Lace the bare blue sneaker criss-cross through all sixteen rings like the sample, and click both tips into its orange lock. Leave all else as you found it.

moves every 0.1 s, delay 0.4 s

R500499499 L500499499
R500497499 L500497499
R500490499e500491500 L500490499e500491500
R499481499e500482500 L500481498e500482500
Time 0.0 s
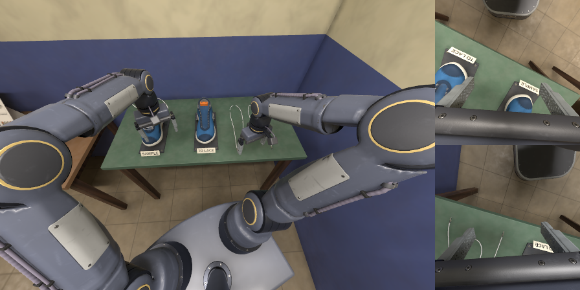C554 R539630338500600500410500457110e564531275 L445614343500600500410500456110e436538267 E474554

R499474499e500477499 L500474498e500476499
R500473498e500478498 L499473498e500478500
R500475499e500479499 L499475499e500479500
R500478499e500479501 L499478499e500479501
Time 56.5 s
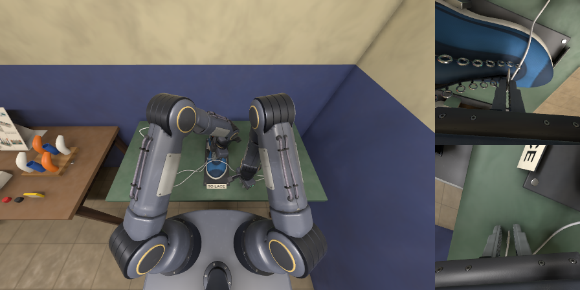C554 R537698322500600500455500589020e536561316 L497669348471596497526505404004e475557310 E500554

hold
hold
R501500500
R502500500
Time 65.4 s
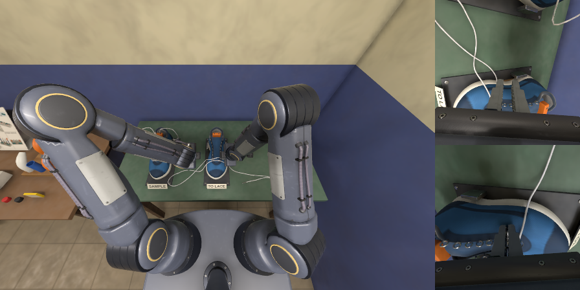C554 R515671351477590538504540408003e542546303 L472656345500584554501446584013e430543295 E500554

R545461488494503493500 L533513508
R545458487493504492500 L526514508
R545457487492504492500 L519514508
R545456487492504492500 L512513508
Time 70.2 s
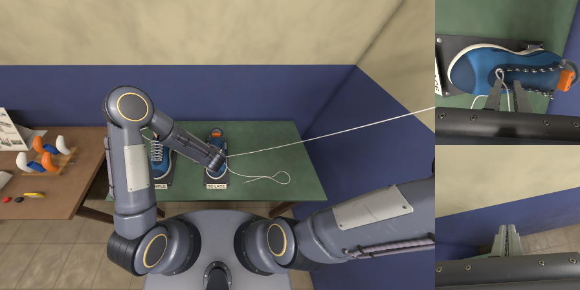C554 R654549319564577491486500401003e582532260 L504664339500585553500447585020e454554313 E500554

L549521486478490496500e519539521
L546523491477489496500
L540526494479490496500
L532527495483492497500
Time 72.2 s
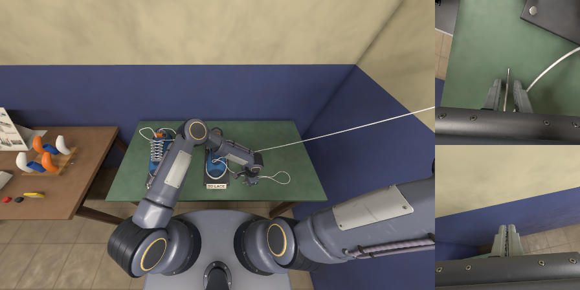C554 R654549319564577491486500401003e581532260 L543698326500600500471500596020e480593327 E500554

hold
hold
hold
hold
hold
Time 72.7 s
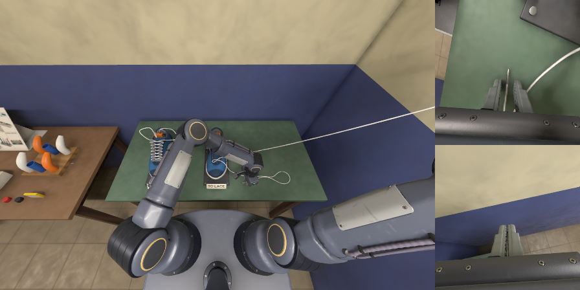C554 R654549319564577491486500401003e581532260 L543698326500600500471500596008e480593327 E500554

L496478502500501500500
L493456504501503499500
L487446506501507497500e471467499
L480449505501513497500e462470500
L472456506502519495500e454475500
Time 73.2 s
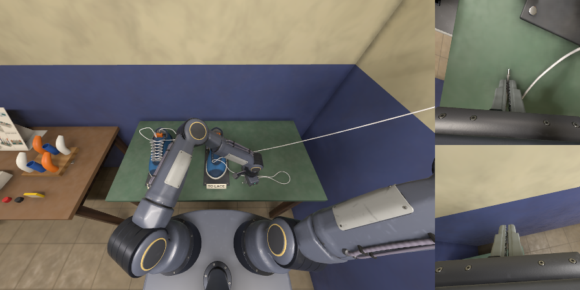C554 R654549319563577491486500401003e581532260 L543692327500600500472500596005e479591327 E500554

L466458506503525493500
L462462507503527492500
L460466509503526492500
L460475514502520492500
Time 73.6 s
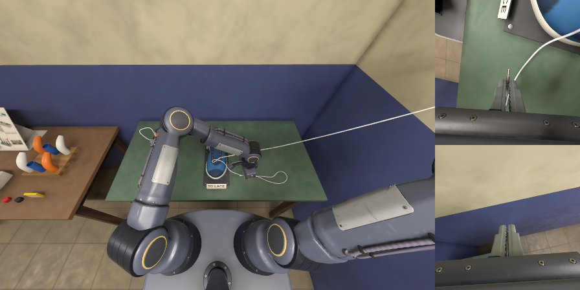C554 R654549319563577491486500401003e581532260 L534673329507600502493498600004e464578327 E500554

L461484520500512492500e443504492
L465496527499503492500e452513494
L469506530498496493500e462517496
L475513527498493494500
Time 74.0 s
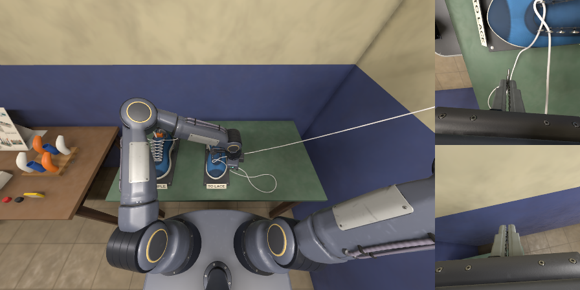C554 R654549319563577491486500401003e582532260 L518660334519598502525493597004e439571324 E500554

L481516522498493495500
R499499498 L488518513499495497500
L493516506
L497510501500499500500
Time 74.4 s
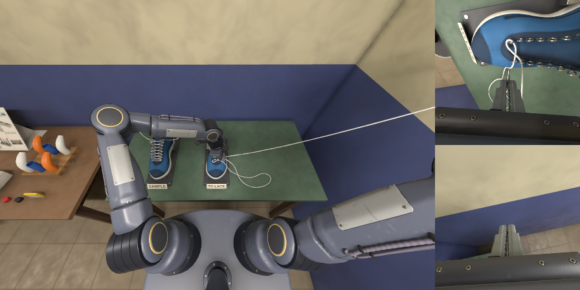C554 R654549319564577491486500401003e582532260 L506663346529596500520494598004e422577322 E500554

hold
L499500499
hold
hold
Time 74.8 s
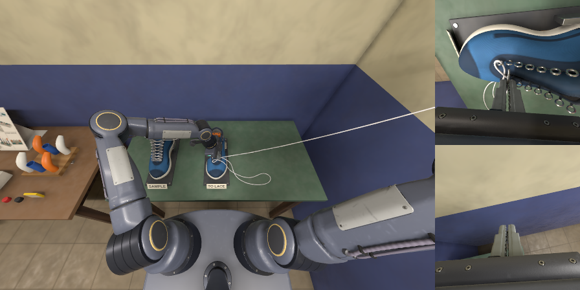C554 R654549319564577491486500401003e582532260 L504669349530595500516495599004e419581322 E500554

hold
L497500500
L495501500
L494501500
L494501500
L493501500500498502500
L493502500499496503500
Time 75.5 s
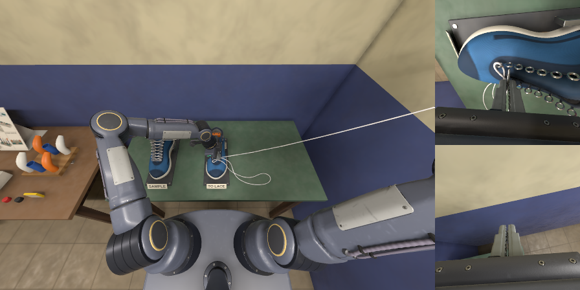C554 R654549319564577491486500401003e582532260 L503669349530595500516495599004e419582322 E500554

L493502501498496504500
L493502501498496504500
hold
hold
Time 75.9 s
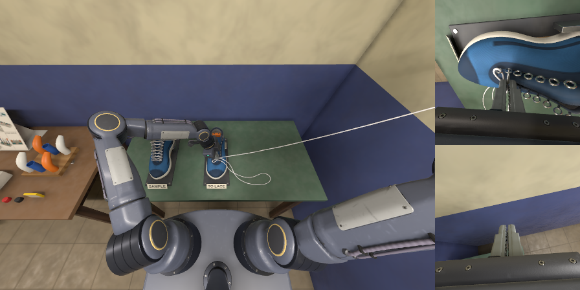C554 R654549319564577491486500401003e582532260 L501670349528596500514496599004e418581322 E500554

hold
hold
hold
L499500499500500500510
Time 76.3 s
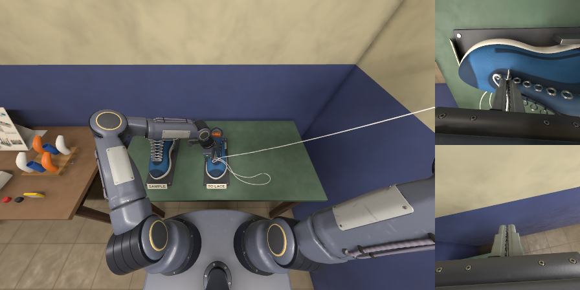C554 R654549319564577491486500401003e582532260 L499670350525597499510498599004e419580322 E500554

hold
hold
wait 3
L499498499
L499495499
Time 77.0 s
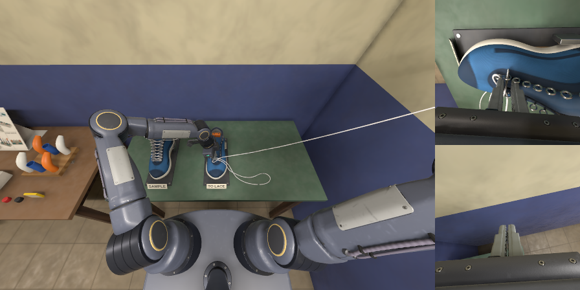C554 R654549319564577491486500401003e582532260 L499670350525597500510498599014e419580322 E500554

L499490499
L499486499
L498485499502500500500
L494492498508498500500e494487491
L489500498515496500500e494481487
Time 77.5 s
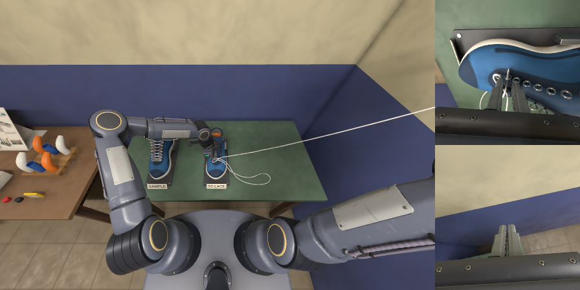C554 R654549319564577491486500401003e582532260 L499669350524597499510498599014e419579321 E500554

L486504497518496500500
L486504497519496500500
L486504497519496500500
L488503497516496499500
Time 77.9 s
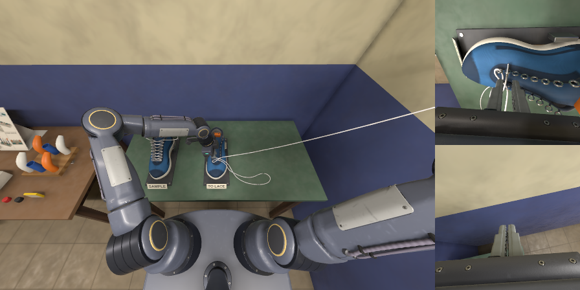C554 R654549319564577491486500401003e582532260 L496666350524596511507487599014e417573318 E500554

L493501498510498499500
L497500499
hold
hold
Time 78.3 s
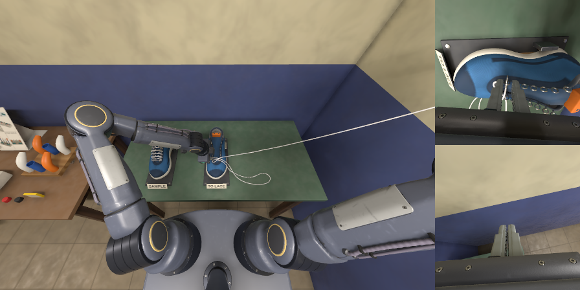C554 R654548319564577491486500401003e582532260 L491667349523590536502462593014e419564313 E500554

L501505502500501500500
L502510504500503500500
L503511505
L502508503
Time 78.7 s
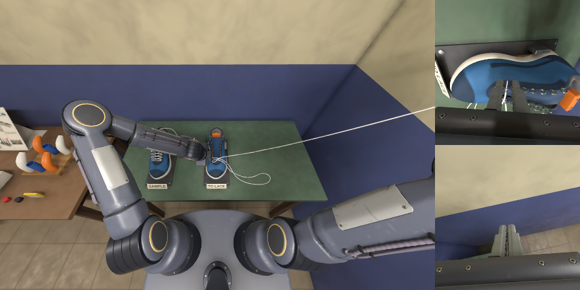C554 R654548319564577491486500401003e582532260 L491668349523589539502459591014e419564313 E500554

L501505501
L500502500
L500500500
hold
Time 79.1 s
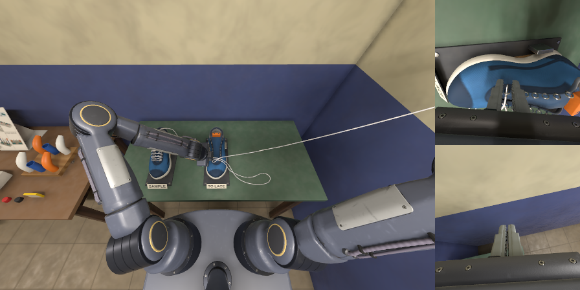C554 R654548319564577491486500401003e582532260 L492672351524589538504460591014e419568315 E500554

L500500499500500500486
hold
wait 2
L499499499
hold
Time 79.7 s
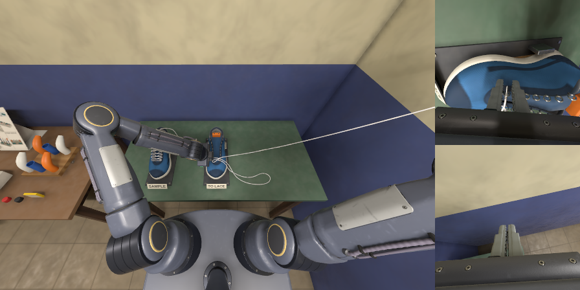C554 R654548319564577491486500401003e582532260 L492672351524589538504460591014e420569316 E500554

hold
hold
L486500500499499501500
L473502499496498502500
L464504497490495505500
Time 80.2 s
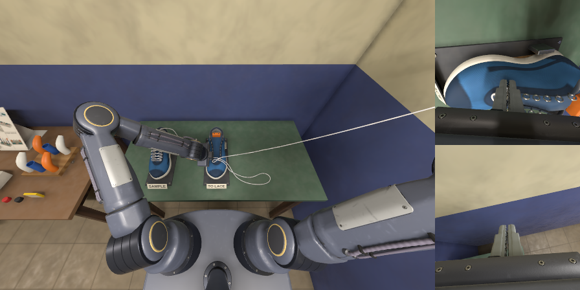C554 R654548319564577491486500401003e582532260 L492672351524589538504460591003e420569316 E500554

L463507495485493507500
L460511493481491509500e491504498
L458515490480490510500e487513502
L455520488481491509500
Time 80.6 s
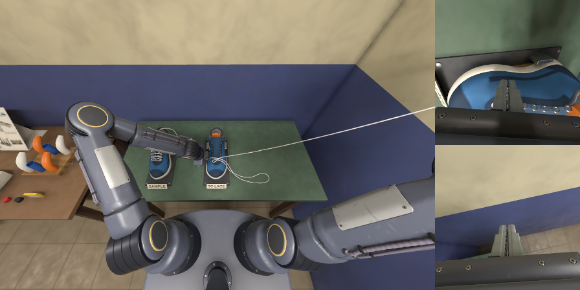C554 R654548319564577491486500401003e582532260 L481674351518593531501468595003e417566313 E500554

L454523489486493507500
L459526491491495504500
L467529493496497503500
L487530497
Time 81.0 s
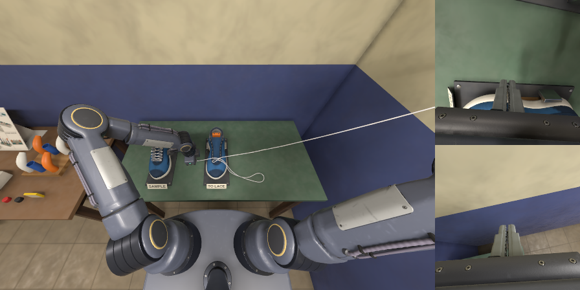C554 R654549319564577491486500401003e582532260 L466680348505600509492492599003e412570312 E500554

L502528500500500501500
L507520500e505518512
L503511500500500500517
L500504499
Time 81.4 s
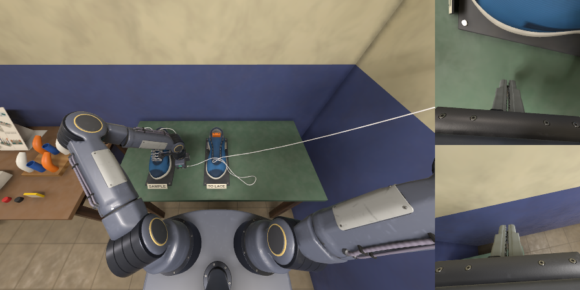C554 R654548319564577491486500401003e582532260 L453691345500600500487500599003e408576314 E500554

hold
hold
hold
hold
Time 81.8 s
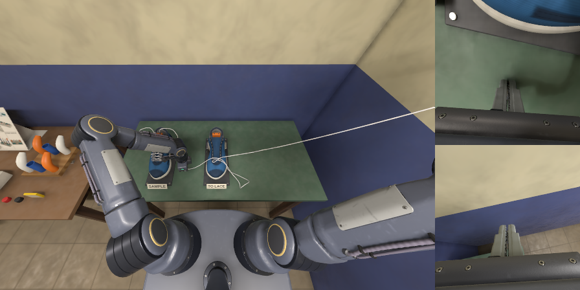C554 R654549319564577491486500401003e582532260 L455698345500600500488500599003e410581317 E500554

L501500499
L507500500
L514500501
L517499502
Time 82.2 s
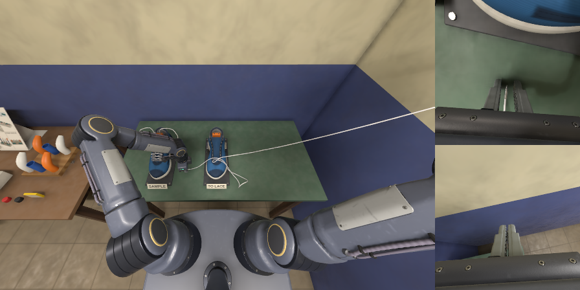C554 R654549319564577491486500401003e582532260 L455698345500600500488500599020e410581317 E500554

L516499502
L510499501
hold
hold
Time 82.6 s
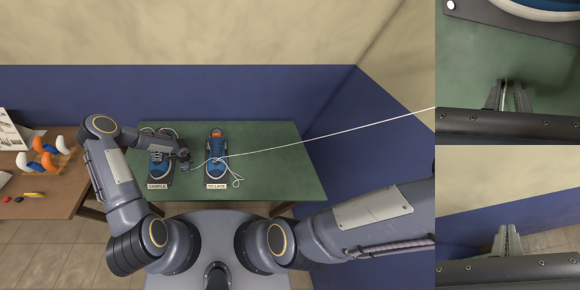C554 R654549319564577491486500401003e582532260 L460698346500600500488500599020e413582319 E500554

hold
hold
hold
L500500496500506500500
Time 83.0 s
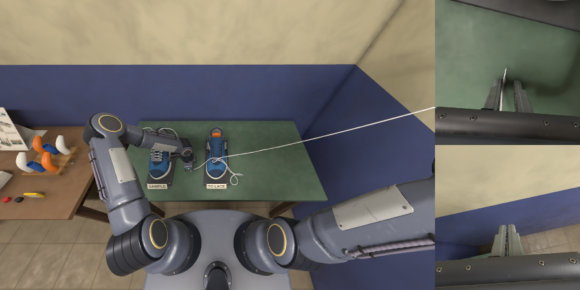C554 R654549319564577491486500401003e582532260 L462698346500600500488500599020e415582320 E500554

L500501493500510500500
L500501494500508500500
hold
hold
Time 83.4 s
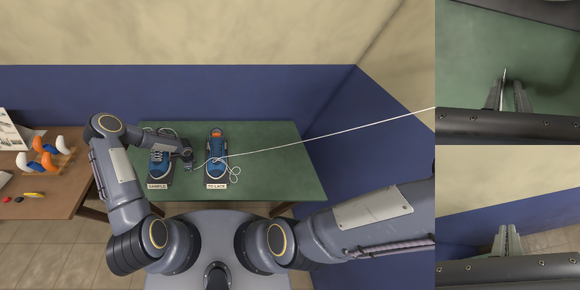C554 R654549319564577491486500401003e582532260 L462698346500600500491500600020e414582320 E500554

hold
L500500499500500500481
hold
hold
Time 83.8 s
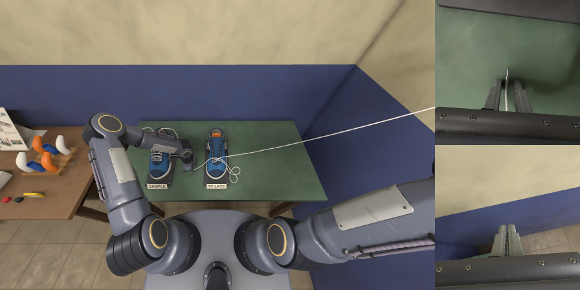C554 R654549319564577491486500401003e582532260 L462698345500600500498500600020e414582320 E500554

hold
hold
hold
hold
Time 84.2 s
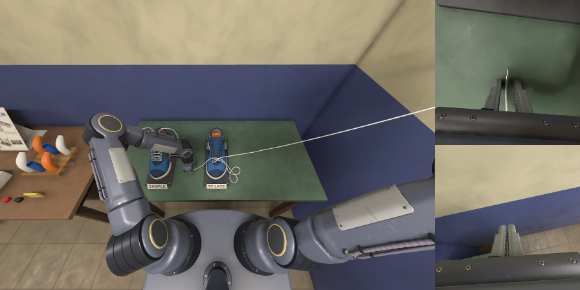C554 R654549319564577491486500401003e582532260 L462698345500600500498500600016e414582320 E500554

hold
hold
hold
L494475498
L487451497e485466475
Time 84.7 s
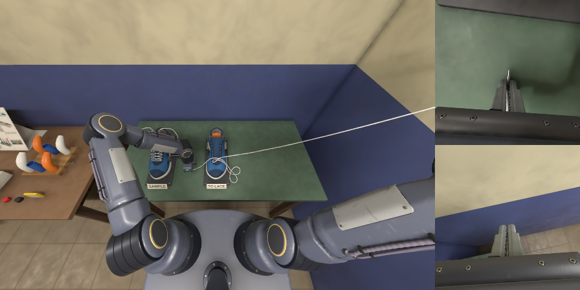C554 R654549319564577491486500401003e582532260 L462698345500600500498500600004e414582320 E500554

L483438496e481459466
L481441495500500501500e484462464
L478440495500499502500e488462461
L476443494500499503500e491465460
L474443493500499503500
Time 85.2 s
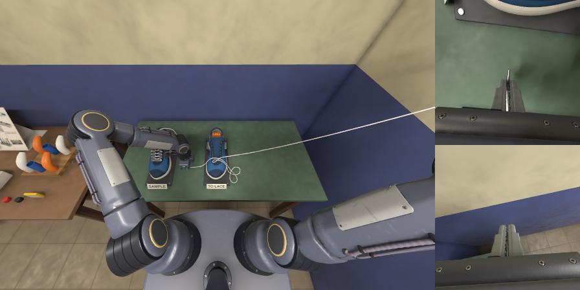C554 R654549319564577491486500401003e582532260 L457679343500600500498500600004e410571312 E500554

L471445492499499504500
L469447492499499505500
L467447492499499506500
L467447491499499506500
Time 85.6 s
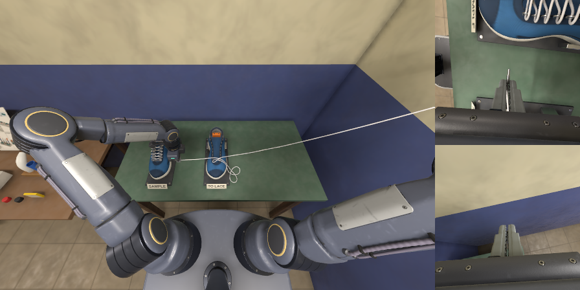C554 R654548319564577491486500401003e582532260 L449658342496600501496499600004e406556295 E500554

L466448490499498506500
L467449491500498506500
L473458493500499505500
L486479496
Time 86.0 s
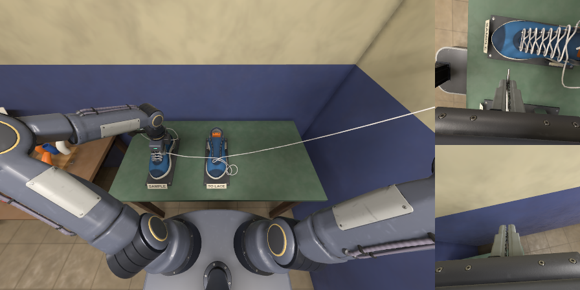C554 R654548319564577491486500401003e582532260 L435636338489599499495500600000e408544277 E500554

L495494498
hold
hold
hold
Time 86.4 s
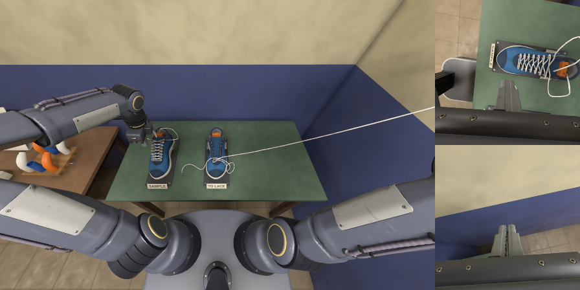C554 R654548319564577491486500401003e582532261 L425620336482598499494500600000e412537266 E500554

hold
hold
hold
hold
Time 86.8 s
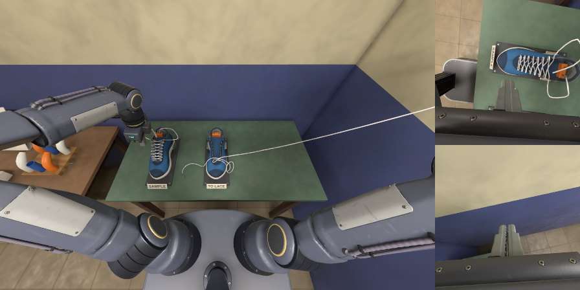C554 R654548319564577491486500401003e582532260 L425620336482598499493500600000e412537266 E500554

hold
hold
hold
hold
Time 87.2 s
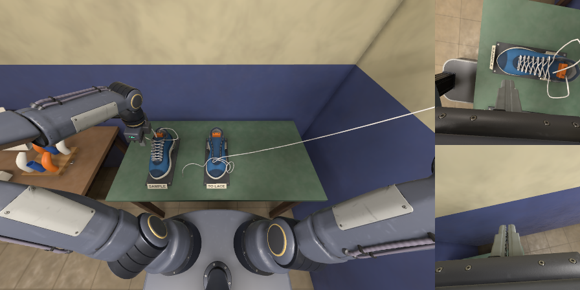C554 R654548319564577491486500401003e582532260 L425620336482598499493500600000e412537266 E500554

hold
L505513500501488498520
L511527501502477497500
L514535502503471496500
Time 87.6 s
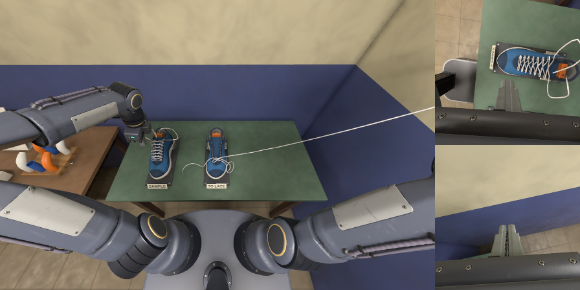C554 R654548319564577491486500401003e582532260 L425620336482598499493500600000e412537266 E500554

L515536501503470496500
L514534501503471496500
L514534501503471496500
L515534502504470496500
